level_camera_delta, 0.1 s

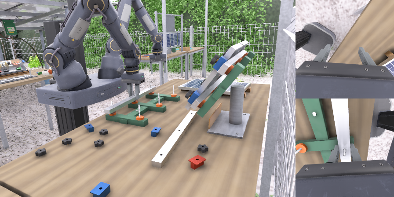R -85 304 1063, 0 100 0, -87 0 49, 30. L 60 260 1502, 1 100 0, 100 -1 -1, 80. Base. Camera 362, -2 29 96, 100 5 0

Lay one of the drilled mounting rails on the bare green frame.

R500508500500500500515 L500500500 B500500500
